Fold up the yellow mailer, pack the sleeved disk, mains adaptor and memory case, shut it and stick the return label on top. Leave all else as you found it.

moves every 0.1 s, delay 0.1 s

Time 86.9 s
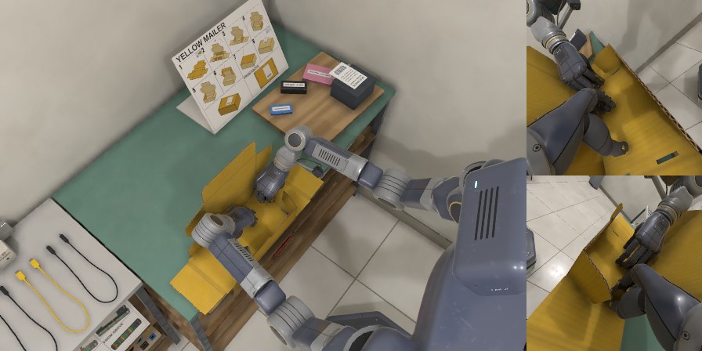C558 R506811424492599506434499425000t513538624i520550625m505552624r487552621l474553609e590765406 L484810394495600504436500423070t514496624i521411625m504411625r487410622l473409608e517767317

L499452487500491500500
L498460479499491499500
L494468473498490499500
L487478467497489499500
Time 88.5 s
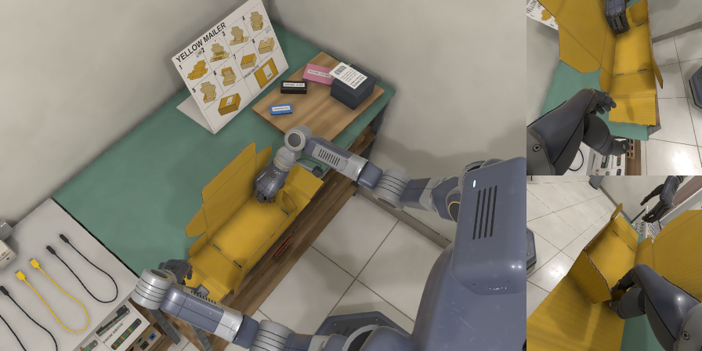C558 R506811424492599506434499425000t513538624i520550625m505552624r487552621l474553609e590765405 L445793343498598480488480403070t515495624i521411626m504410625r487410622l473409608e505765304

L493503496499499501500
hold
hold
hold
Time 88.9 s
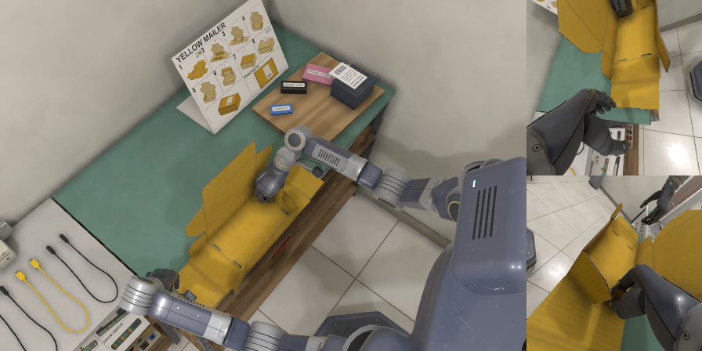C558 R506811424492599506434499425000t513538624i520550625m505552624r487552621l474553609e590765405 L439796340498597476491476403070t515495624i521411626m504410625r487410622l473409608e502763304

hold
L500501502
L500501503
hold
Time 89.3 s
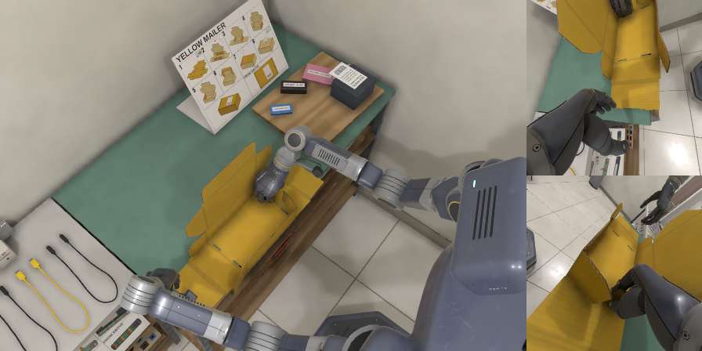C558 R506811424492599506434499425000t513538624i520550625m505552624r487552621l474553609e590765405 L439796340498597476491476403070t515495624i521411626m504410625r487410622l473409608e502763304

hold
hold
Lt518485500i500497501m500514500r500515500l497503501
Lt519474500i501482496m499510502r498513501l497517504
Lt517466496i502482496m499518496r498518498l498517504
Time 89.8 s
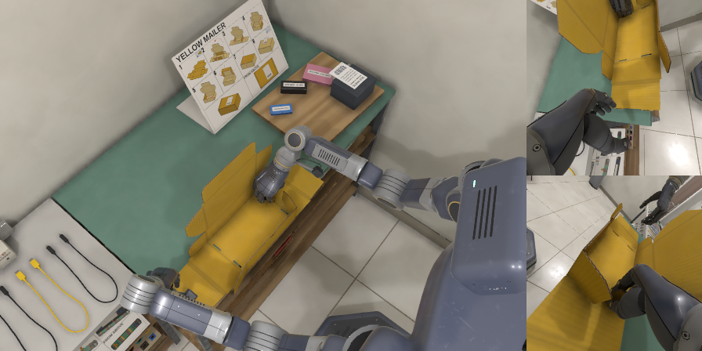C558 R506811424492599506434499425000t513538624i520550625m505552624r487552621l474553609e590765405 L439796340498597476491476403060t525488625i521408626m504418625r487418622l471411609e502763304

Lt511460486i503482495m500517495r500517496l499517502
Lt506460478i503483492m501517494r501517495l502517500
Lt502465474i502485492m501516492r502516494l504516499
Lt497472474i501486492m501515492r502515493l505515497
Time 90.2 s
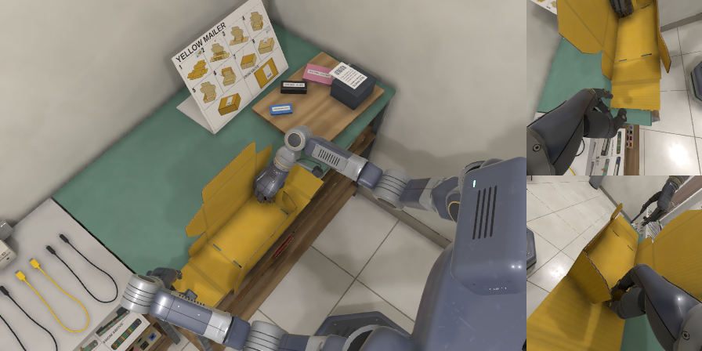C558 R506811424492599506434499425000t513538624i520550625m505552624r487552621l474553609e590765405 L439796340498597476491476403013t540439608i524383618m504438620r487439618l471435612e502763304

Lt498483482i501485489m501514490r502514492l506515496
Li501487490m501513489r502513491l506514495
Lt503498496i501489491m500512489r502512490l504514494
Lt503499498i501490489m500511488r502511489l505512494
